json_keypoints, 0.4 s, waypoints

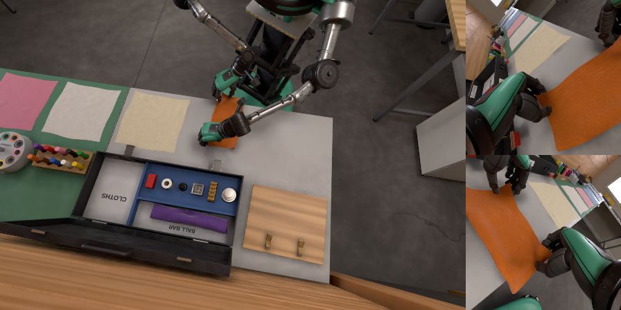R 454 49 829, 1 0 -100, 84 -55 1, 25, tips 15 27 124, 21 66 126, 4 67 125, -12 67 121, -28 69 109. L 633 132 829, 1 0 -100, -39 92 0, 25, tips 15 -27 124, 21 -67 125, 4 -66 125, -13 -66 121, -28 -69 109. Base. Camera 899 424 1687, -28 -20 -94, -62 79 1
{"right": {"points": [453.3, 49.1, 948.6, 435.4, 61.0, 828.4, 473.0, 36.6, 828.8], "thumb": [14.8, 26.8, 124.0], "index": [20.8, 66.5, 125.6], "middle": [3.7, 66.8, 125.3], "ring": [-12.3, 66.7, 121.3], "little": [-27.8, 69.0, 109.4]}, "left": {"points": [631.2, 131.6, 948.7, 623.9, 152.6, 828.7, 641.1, 111.4, 828.7], "thumb": [15.1, -26.8, 124.3], "index": [20.8, -66.5, 125.4], "middle": [4.1, -66.5, 125.1], "ring": [-12.9, -66.5, 121.4], "little": [-27.8, -69.0, 109.1]}, "base": [0.0, 0.0, 0.000]}

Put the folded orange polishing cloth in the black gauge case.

{"right": {"points": [464.1, 28.6, 953.2, 446.1, 40.7, 833.0, 483.8, 16.2, 833.3], "thumb": [14.7, 26.0, 124.1], "index": [20.7, 66.7, 125.6], "middle": [3.8, 66.6, 125.4], "ring": [-12.5, 67.1, 121.8], "little": [-27.8, 69.0, 109.3]}, "left": {"points": [642.0, 111.6, 954.0, 634.7, 132.8, 834.1, 651.9, 91.7, 834.0], "thumb": [15.1, -26.3, 124.4], "index": [20.8, -67.1, 125.5], "middle": [4.0, -66.9, 125.1], "ring": [-12.8, -65.8, 122.0], "little": [-27.8, -69.1, 109.1]}, "base": [0.2, -0.1, 0.000]}
